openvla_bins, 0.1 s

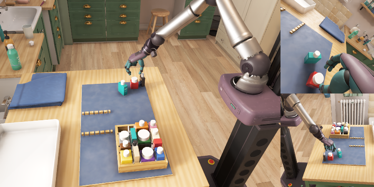R -31 -121 1354, -6 78 62, -100 -1 -8, 43, tips 15 18 125, 24 76 125, 7 75 125, -10 40 66, -22 39 59. Base. Camera 872, 6 -78 -63

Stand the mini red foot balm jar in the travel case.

128 128 128 128 128 128 112 128 128 128 128 128 128 128 128 128 128 128 128 128 128 128 128 128 128
